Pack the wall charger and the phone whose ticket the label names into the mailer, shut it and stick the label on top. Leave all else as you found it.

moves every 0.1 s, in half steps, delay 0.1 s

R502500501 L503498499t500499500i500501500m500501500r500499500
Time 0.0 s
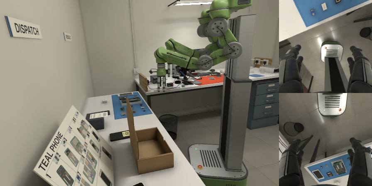C517 R565573619500600500480500402126t518426647i518574647m482574647r482426647e637538625 L537586560500600500520500598126t518574647i518426647m482426647r482574647e607541534

R495504509500508500500t500506500i500494500m500494500r500506500 L495500490501498503500t500494500i500506500m500506500r500494500
R482514521500518500500t500512500i500489500m500489500r500511500 L481504476502498507500t500488500i500512500m500512500r500488500
R462526540500536500500t500511500i500489500m500489500r500511500 L464510457502496511500t500489500i500512500m500512500r500488500
R445538557500552500500t500509499i500489499m500489499r500510499 L447514440503494516500t500491500i500511500m500511500r500489500
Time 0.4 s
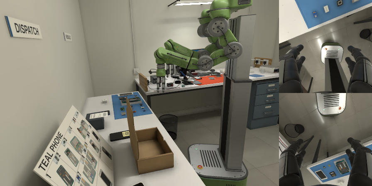C517 R561576623500600500468500405111t518437647i518564647m482564647r482436647e633541625 L533587555496600501518500598110t518563647i518437647m482437647r482563647e607543533

R436544566500562500500t500506500i500489500m500489500r500511500e441528511 L438516429503492520500t500494500i500511500m500511500r500489500e498514493
R432546569500564500500t500505500i500489500m500489500r500511500e465510509 L435518426503492520500t500495500i500509500m500509500r500491500e492524487
R445538559501554503500t500506500i500488500m500488500r500512500 L447514436502494518500t500495500i500504500m500504500r500496500
R458526545501540503500t500507500i500489500m500489500r500511500 L462508452501496515500t500495500i500499500m500499500r500500499
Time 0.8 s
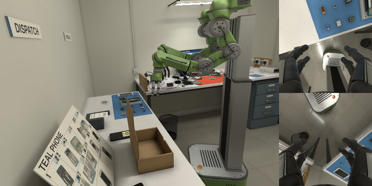C517 R548585636501600500432500427090t518444647i518551647m482551647r482449647e622544627 L520590542484599503513499599092t518556647i518447647m482447647r482553647e605547530

R475514527501524503500t500508500i500489500m500489500r500511500 L480502472t500496501i500512500m500512500r500488500
Rt500508500i500490500m500490500r500510500 L493500489501498504500t500501500i500502500m500502500r500498500
Rt500508500i500495500m500495500r500505500 Lt500499500r500498501
Rt500509500i500496500m500496500r500504500 L503498499t500498499r500504500
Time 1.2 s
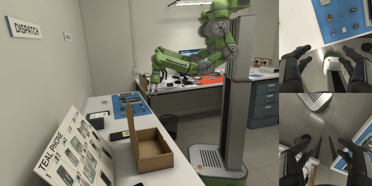C517 R545587640500600500425500434069t518454647i518539647m482539647r482461647e619545628 L517591538480598503512499599087t518554647i518451647m482451647r482548647e604548530

R502500501500500500500t500509500
R502500501t500502500i500491499m500491499r500509499
Rt500501500i500499500m500499500r500501500
Rt500504499i500495499m500495499r500505499 B502500501
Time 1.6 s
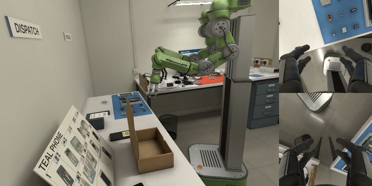C517 R545587640500600500425500434058t518460647i518534646m482534646r482466646e618545629 L517591538480598503512499599085t518551647i518449647m482449647r482551647e604548530

Rt500503500i500503500m500503500r500497500 B507500504
B515500508
B524500513
B532500518
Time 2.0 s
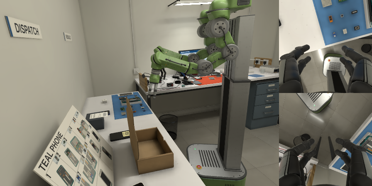C517 R540586639500600500426500433057t518463647i518536646m482536646r482464646e612545629 L514590536479598503510499600085t518551647i518449647m482449647r482551647e600548530

B539500522
B545500525
B550500528
L500500500 B554500531
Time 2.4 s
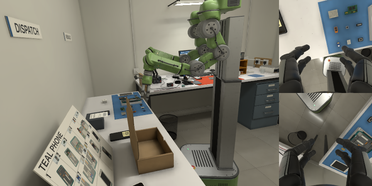C517 R517587634500600500431500428057t518463647i518536646m482536646r482463646e591545629 L498591530479598501503499600085t518551647i518449647m482449647r482551647e586548530

B558500533
B560501533
B562501534
B562501534
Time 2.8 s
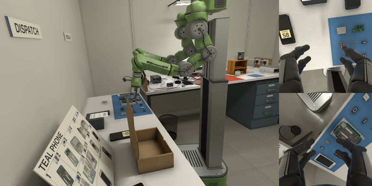C517 R488587626500600500438500421057t518463647i518536646m482536646r482463646e562545628 L479591520479598499493499600085t518551647i518449647m482449647r482551647e566548528

B560500534
B557501532
B553501530
B549500527
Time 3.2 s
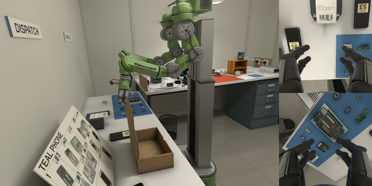C517 R460587614500600500446500416057t518463647i518536646m482536646r482463646e534545623 L461591508480598497484499599085t518551647i518449647m482449647r482551647e548548524

B543500524
B537500521
B530500517
B522499512
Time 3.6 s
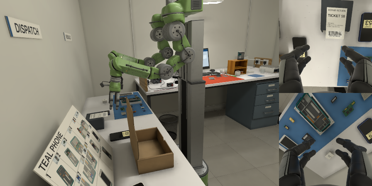C517 R442587605500600500451500413057t518463647i518536646m482536646r482463646e516545619 L449591499480598496478499598085t518551647i518449647m482449647r482551647e535548521

B513500508
hold
hold
hold
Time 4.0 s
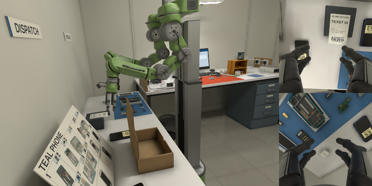C517 R439587603500600500452500412057t518463647i518536646m482536646r482463646e512545618 L448591497480598496477499597085t518551647i518449647m482449647r482551647e533548520

hold
hold
hold
hold
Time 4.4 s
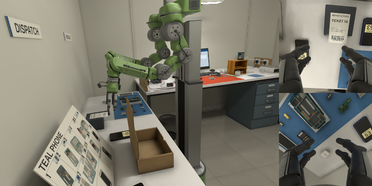C517 R439587603500600500452500412057t518463647i518536646m482536646r482463646e512545618 L448591498480598496477499597085t518551647i518449647m482449647r482551647e533548520

hold
hold
R490508509500510500500 L512506485501500498500
R472522520500522500500 L516516467501500496500
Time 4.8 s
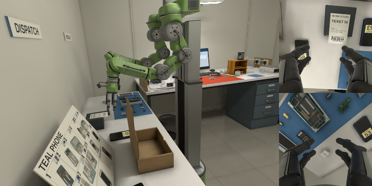C517 R438588604500600500450500413057t518463647i518536646m482536646r482463646e511546618 L448591497480598496477499597085t518551647i518449647m482449647r482551647e533548520

R448538532500536500500 L524530445502500490500
R432550541500548500500 L528540427503500486500
R420558550500558500500 L533550414502500484500
R416560555500562500500 L534554410502500482500
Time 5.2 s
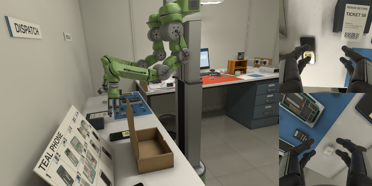C517 R425597611501600500426501433057t518463647i518536646m482536646r482463646e500550619 L454599483489599498477499597085t518551647i518449647m482449647r482551647e530548516

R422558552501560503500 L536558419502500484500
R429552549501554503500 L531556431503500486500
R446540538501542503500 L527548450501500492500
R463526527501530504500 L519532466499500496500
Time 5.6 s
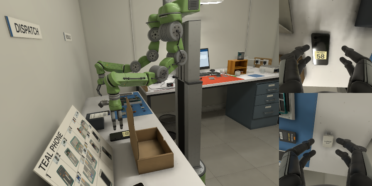C517 R410608621502600500406502465057t518463647i518536646m482536646r482463646e487550622 L460611468499600501477499597085t518551647i518449647m482449647r482551647e526549510

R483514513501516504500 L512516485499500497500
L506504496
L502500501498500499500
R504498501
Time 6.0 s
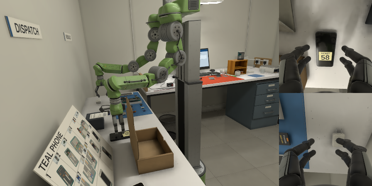C517 R408610622500600500404500472057t518463647i518536646m482536646r482463646e485550622 L461613466500600500477500597085t518551647i518449647m482449647r482551647e526549509

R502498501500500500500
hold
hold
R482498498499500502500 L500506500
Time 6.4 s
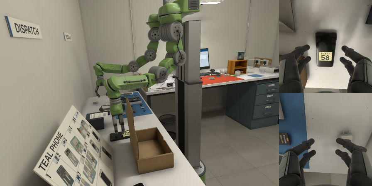C517 R408610622500600500404500472057t518463647i518536646m482536646r482463646e485550622 L461613466500600500477500597085t518551647i518449647m482449647r482551647e526549509

R458498493499500504500 L500514500
R432496488497500508500 L500524500500502500500
R423500485497500508500 L497530501
R432512488499500508500 L499528502
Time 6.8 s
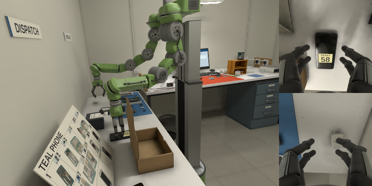C517 R396610620497600499404497472057t518463647i518536646m482536646r482463646e475544622 L461618466500600500478500598085t518551647i518449647m482449647r482551647e525551509

R454528492 L502524501
R478540496499502504500 L502522501
R494544500499502504500 L504524501
R502546501 L504522501
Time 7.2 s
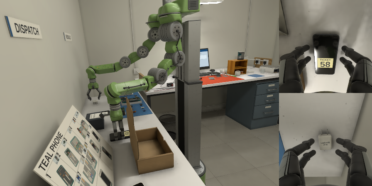C517 R389618619495600498404495472057t518463647i518536646m482536646r482463646e468539621 L460623466500600500478500598085t518551647i518449647m482449647r482551647e525552508

R504542501 L504518501
R502524501 L500508500
L502506501
hold
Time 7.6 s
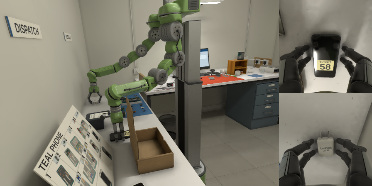C517 R389624619494600498404494472057t518463647i518536646m482536646r482463646e466538621 L461625466500600500478500598086t518551647i518449647m482449647r482551646e525553508

Rt500503500i500497500m500497500r500503500 Lt500496500i500502500m500502500r500497500
Rt500509500i500492500m500492500r500508500 Lt500490500i500508500m500508500r500491500
Rt500512500i500488500m500488500r500512500 Lt500488500i500512500m500512500r500488500
Rt500502500i500497500m500497500r500503500 Li500512500m500512500r500488500
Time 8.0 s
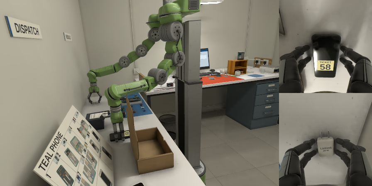C517 R389624619494600498404494472043t518471647i518530646m482530646r482470646e466538621 L460625466500600500478500598073t518543647i518454647m482453647r482547646e525553508

Rt500508498i500488498m500488498r500512498 Lt500502500i500504500m500504500r500495500
Rt500514495i500481494m500481494r500519494 Lt500496500i500512500m500511500r500489500
Rt500518494i500475491m500475491r500525491 Lt500488498i500522497m500521497r500480498
Rm500476492r500524492 Lt500485498i500523497m500522497r500478498
Ri500477492r500523492
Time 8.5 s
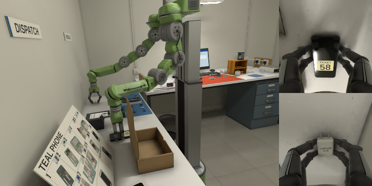C517 R389624619494600498404494472036t518474646i518526646m482526646r482474646e466538621 L460625466500600499478501598068t518542647i518458647m482458647r482542646e525553508

hold
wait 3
R504496499
hold
hold
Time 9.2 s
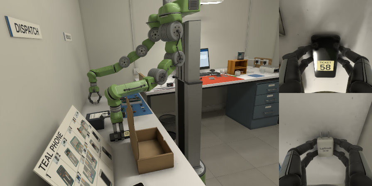C517 R389623619494600498404494472036t518474646i518526646m482526646r482474646e467539621 L460625466500600500478500598068t518541647i518458647m482458647r482542646e525553508

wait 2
Le500510500
Re496492501 Le501522503
Le501528503
hold
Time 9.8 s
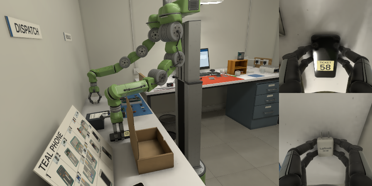C517 R389623619494600498404494472036t518474646i518526646m482526646r482474646e467539621 L460625466500600500478500597068t518541647i518458647m482458647r482542646e525556508

R507484498500496500500e498500499 L504500501e500520500
R507462498500492500500e513500500 L504492501
R517456495502476501500e524516498 L503480503
R531462492502456501500e533526497 L500466506499498502500
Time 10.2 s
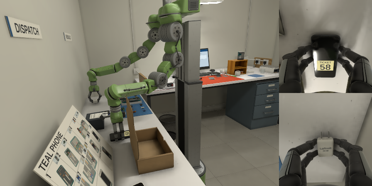C517 R389619619494600498405494469036t518474646i518526646m482526646r482474646e470541621 L461624466500600500478500598068t518541647i518458647m482458647r482542647e525558509

R542470490503438499500 L496460516499494502500
R546474489504430499500 L495458526500490500500
R546480489504426499500 L495460537501488498500e498504510
R543480488504426499500 L493458544500484500500
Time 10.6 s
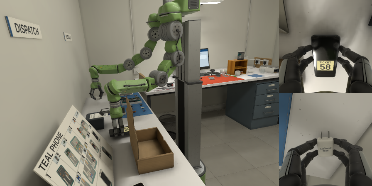C517 R397613616494600499428495431036t518474646i518526646m482526646r482474646e479547620 L460617470500600500473500596068t518541647i518458647m482458647r482542647e526556511

R543480488504424499500 L499460551500480500500
R543480488503424499500 L508460554500476500500
R545480488503424497500 L521462554501476498500
R545480488503424497500 L532464554501474498500
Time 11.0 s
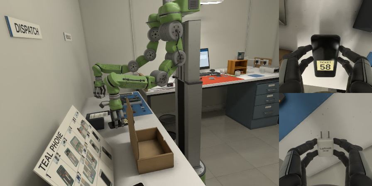C517 R406609614496600498473497404036t518474646i518526646m482526646r482474646e487550619 L460609480500600499459501591068t518541647i518458647m482458647r482542647e530557515

R547480487503424499500 L539468550500474500500
R547480487503426499500 L544472548500476500500
R547478487503426499500 L547474547503478499500
R545478487503426499500 L548476545503476499500
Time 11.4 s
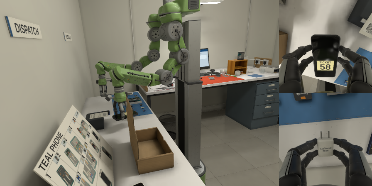C517 R415605611497600499525500403036t518474646i518526646m482526646r482474646e495551619 L467602490499600499444501583068t518541647i518458647m482458647r482542647e539557520

R545480487503424499500 L547478547501476498500
R545480487503424499500 L547478547501478498500
R545480488503424499500 L542474549501478498500
R543480488501426498500 L539474550500478500500
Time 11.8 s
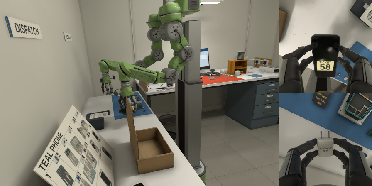C517 R424601609498600499571501429036t518474646i518526646m482526646r482474646e502550618 L477598500500600499431501573068t518541647i518458647m482458647r482542647e548556524

R543480488501426498500 L530474551500478500500
R545480488501424498500 L525476549503480499500
R545480488503426499500 L517476542503484499500
R543482488501428498500 L511480536503488499500
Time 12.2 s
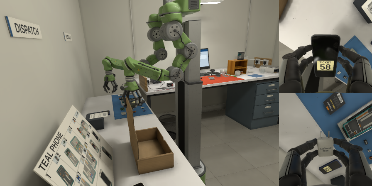C517 R433597606499600499597501475036t518474646i518526646m482526646r482474646e510548618 L482593510500600499421500561068t518541647i518458647m482458647r482542647e555554526

R536484489501440498500 L508484526500492500500
R529488491501454498500 L506488519500494500500
R517492495501474498500 L504490512
R509496499
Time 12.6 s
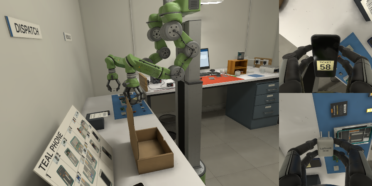C517 R439594604500600500599500514036t518474646i518526646m482526646r482474646e514546618 L484590515500600499418500557068t518541647i518458647m482458647r482542647e556553525

R502498501500498500500
L502500501
hold
B499502500
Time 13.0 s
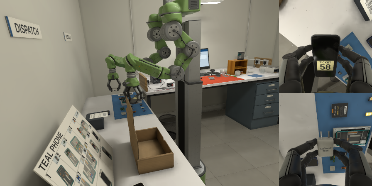C517 R439594604500600500599500516036t518474646i518526646m482526646r482474646e514546618 L483590515500600499418500557068t518541647i518458647m482458647r482542647e556553525

B498507500
B496515500
B494522501
B491529501
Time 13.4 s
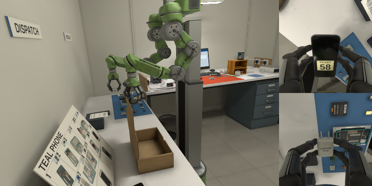C517 R441594602500600500599500516036t518474646i518526646m482526646r482474646e516546613 L485590513500600499418501557068t518541647i518458647m482458647r482542647e558553521

B489536502
R506498496 B488543501
B487548502
B485552502
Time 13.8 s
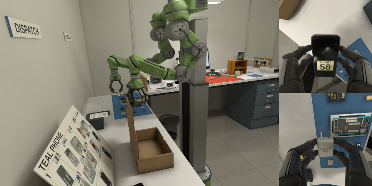C517 R448594586500600500599500516036t518474646i518526646m482526646r482474646e524546598 L492590497500600499417500556068t518541647i518458647m482458647r482542647e565553505

B483557502
B482561502
B481565502
B480568502
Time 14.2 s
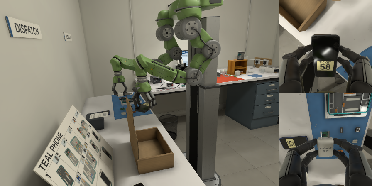C517 R458594563500600500599500517036t518474646i518526646m482526646r482474646e534546574 L503590475500600499417501556068t518541647i518458647m482458647r482542647e577553482

B480570502
B480571502
B480571503
B479570503
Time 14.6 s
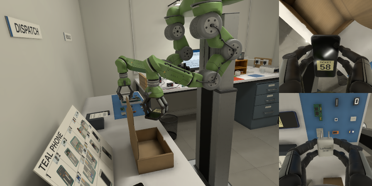C517 R471594535500600500599500517036t518474646i518526646m482526646r482474646e547546547 L516590447500600499417500555068t518541647i518458647m482458647r482542647e590553455

B479570503
B480568502
B481566502
B482562502
